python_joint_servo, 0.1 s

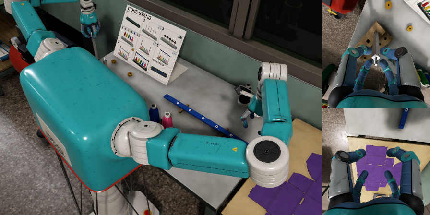R joints 81 86 -67 106 -75 94 -109, 420 -391 321, -1 0 -100, 85 -53 -1, 57, tips 0 -36 123, 36 0 123, 0 35 123, -36 0 123. L joints 59 107 -67 106 -75 78 6, 354 543 251, 0 0 -100, 99 -12 0, 27, tips 0 19 123, 20 0 123, 0 -21 123, -19 0 124. Torso joints 502. Base. Camera -266 -693 1116, 45 52 -72, 75 -66 -1
right.servo_j([1.418, 1.506, -1.171, 1.858, -1.315, 1.645, -1.897])
right.gripper.move(0.057)
right.move_thumb(0.000, -0.036, 0.123)
right.move_index(0.036, 0.000, 0.123)
right.move_middle(0.000, 0.035, 0.123)
right.move_ring(-0.036, 0.000, 0.123)
left.servo_j([1.034, 1.871, -1.161, 1.843, -1.317, 1.362, 0.103])
left.gripper.move(0.027)
left.move_thumb(0.000, 0.019, 0.123)
left.move_index(0.020, 0.000, 0.123)
left.move_middle(0.000, -0.021, 0.123)
left.move_ring(-0.019, 0.000, 0.124)
torso.move(0.502)
base.move(0.000, 0.000, 0.000)

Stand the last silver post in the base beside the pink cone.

right.servo_j([1.418, 1.505, -1.171, 1.857, -1.316, 1.645, -1.897])
right.move_index(0.037, 0.000, 0.123)
right.move_middle(0.000, 0.036, 0.123)
left.servo_j([1.016, 1.866, -1.172, 1.848, -1.328, 1.331, 0.107])
left.gripper.move(0.018)
left.move_thumb(0.000, 0.014, 0.123)
left.move_index(0.015, 0.000, 0.123)
left.move_middle(0.000, -0.016, 0.123)
left.move_ring(-0.013, 0.000, 0.124)
